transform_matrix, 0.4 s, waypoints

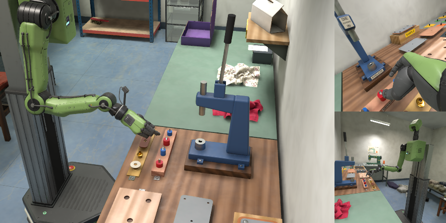R 546 -244 121, 62 45 -64, 58 -81 0, 24, tips 15 20 124, 15 74 125, 6 44 74, -10 41 66. Base. Camera 839 -1522 1053, -16 83 -54, 98 19 0
matrix: 0.522 0.584 0.622 0.546 0.374 -0.812 0.448 -0.244 0.767 -0.001 -0.642 0.121; gripper: 0.024; thumb: 0.015 0.020 0.124; index: 0.015 0.074 0.125; middle: 0.006 0.044 0.074; ring: -0.010 0.041 0.066
base: 0.000 0.000 0.000

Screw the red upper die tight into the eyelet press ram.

matrix: 0.522 0.582 0.623 0.548 0.374 -0.813 0.447 -0.242 0.767 -0.001 -0.642 0.075; middle: 0.006 0.044 0.075
